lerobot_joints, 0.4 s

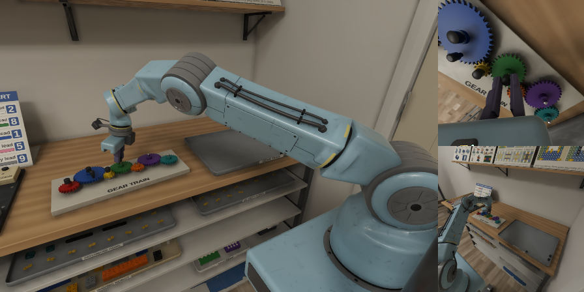R joints -42 67 -28 51 18 68 120, 673 394 76, 12 17 -98, 83 -56 0, 15. Torso joints 523. Camera -67 413 455, 79 -42 -45, -47 -88 1
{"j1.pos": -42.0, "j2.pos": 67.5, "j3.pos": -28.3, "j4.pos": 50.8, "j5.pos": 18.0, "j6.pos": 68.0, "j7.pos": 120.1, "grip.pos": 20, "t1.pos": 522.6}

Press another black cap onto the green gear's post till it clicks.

{"j1.pos": -41.8, "j2.pos": 69.0, "j3.pos": -27.9, "j4.pos": 50.7, "j5.pos": 18.9, "j6.pos": 66.3, "j7.pos": 120.4, "grip.pos": 0, "t1.pos": 522.5}
